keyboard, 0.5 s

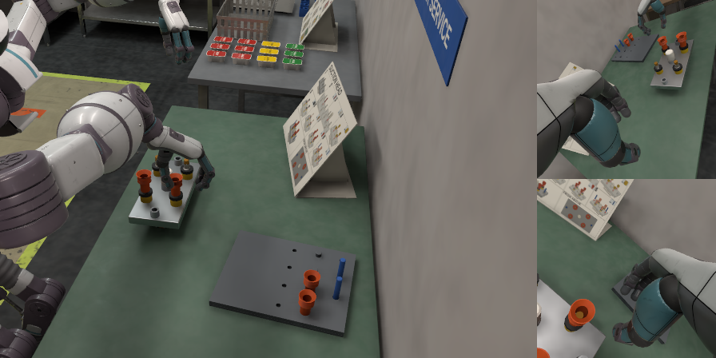R -163 793 1052, 0 100 -1, 99 0 11, 52, tips 22 22 153, 34 94 155, 9 94 154. L -256 678 1570, 0 100 0, -62 0 78, 50, tips 21 -23 153, 30 -93 155, 6 -94 154. Base. Camera 981, 4 59 81, 100 -6 0

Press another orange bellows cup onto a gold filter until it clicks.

R> d101 f18 s60 q7 x1 L> x1
